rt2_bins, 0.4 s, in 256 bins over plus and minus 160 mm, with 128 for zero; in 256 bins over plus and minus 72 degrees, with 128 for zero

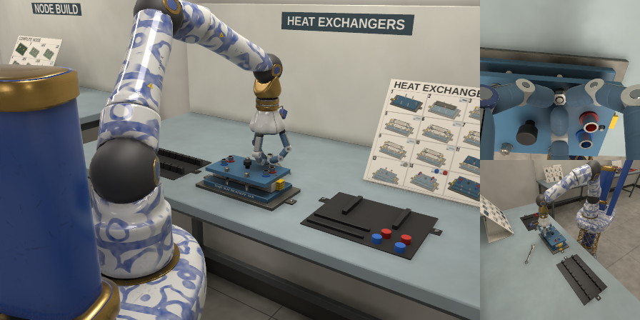R 542 -144 70, 0 -1 -100, -73 -68 0, 13, tips 0 -15 132, 13 7 132, -13 7 132. Base. Camera -546 -354 496, 91 24 -35, 25 -97 -1

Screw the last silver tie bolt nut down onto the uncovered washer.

0 128 128 128 128 128 215 230 128 128 128 128 128 128 128 128 128 128 128 128
